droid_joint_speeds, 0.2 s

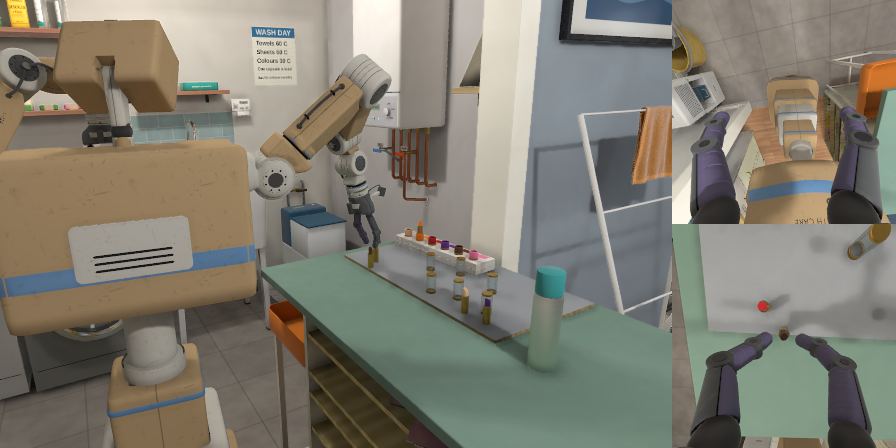R joints 9 133 -41 128 -45 3 -73, 188 -593 88, 4 -25 -97, -99 -16 0, 26, tips 0 -22 146, 0 21 147. L joints 144 -12 -128 64 -74 67 -113, 404 70 285, 0 0 -100, 0 -100 0, 126, tips 0 75 146, 0 -74 147. Torso joints 479. Base. Camera -961 -63 501, 90 -34 -27, -36 -93 -2

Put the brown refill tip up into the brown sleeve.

[-0.14, -0.27, -0.07, -0.04, 0.05, -0.30, -0.01, 0.79, 0.000, 0.000, 0.000, 0.000, 0.000, 0.000, 0.00, -0.01, -0.01, -0.01, 0.00, 0.01, 0.00, 0.00, 0.000, 0.000, 0.000, 0.000, 0.000, 0.000, 0.000, 0.000, 0.000, 0.00]
